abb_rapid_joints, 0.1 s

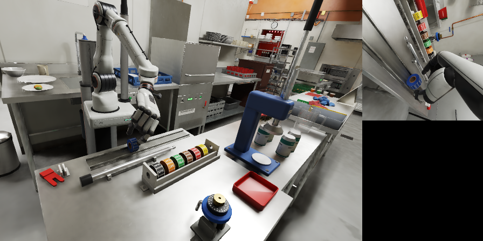R joints -18 1 128 -82 42 43, 578 15 71, 8 -57 -82, 99 15 -1, 41, tips 21 23 176, 21 110 178, 9 62 105, -14 58 93, -30 56 84. Torso joints 487. Camera 1182 -204 448, -74 54 -41, 54 83 13
MoveAbsJ [-18.4,1.2,128.1,-81.8,41.6,42.6], vmax, fine, tool0;
g_MoveTo 41.4;
Set_thumb [21.1,23.3,176.5];
Set_index [21.1,109.8,178.1];
Set_middle [8.9,62.2,104.9];
Set_ring [-13.7,57.6,93.1];
Set_little [-30.2,55.9,84.3];
Set_torso [486.7];

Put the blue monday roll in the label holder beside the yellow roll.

MoveAbsJ [-18.1,2.9,129.2,-85.4,40.3,47.4], vmax, fine, tool0;
g_MoveTo 34.7;
Set_thumb [21.1,28.5,176.5];
Set_index [21.1,104.7,178.1];
Set_middle [8.9,62.2,104.5];
Set_ring [-13.8,57.6,92.8];
Set_little [-29.9,55.9,84.2];
